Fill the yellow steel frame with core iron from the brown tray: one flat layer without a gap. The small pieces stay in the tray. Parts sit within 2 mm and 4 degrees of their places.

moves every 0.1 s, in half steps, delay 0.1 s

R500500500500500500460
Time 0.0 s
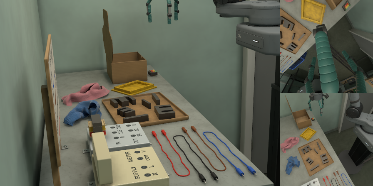C517 R525554695500600500479500598128e567458660

R498502490500500500460
R492506475500500500460
R485510452500498500460
R475514430500498500460
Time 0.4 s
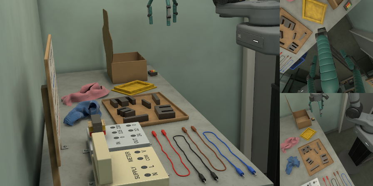C517 R524556690500600500479500598105e566457656

R470520410500498500460
R465526395500496500460
R463530389500496500460
R462532384500496500468
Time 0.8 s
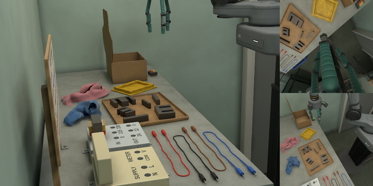C517 R516561668500600501476499597069e562456645

R462534386500496500500
R463538388500494500500
R463542388498494500500
R463544388498496500500
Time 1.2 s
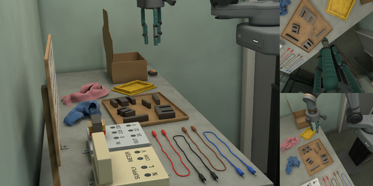C517 R508570642500600501473499596046e553458633

R464548391498496500500
R464554393498494500500
R467558397500494500500
R468564399500494502500
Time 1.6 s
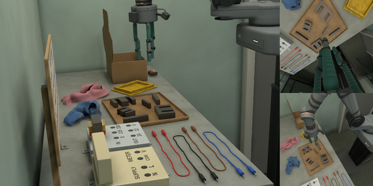C517 R501582618501600501469500595046e539464619

R467570403499494502500
R468576409
R470582419499496502500
R475584428499496502500
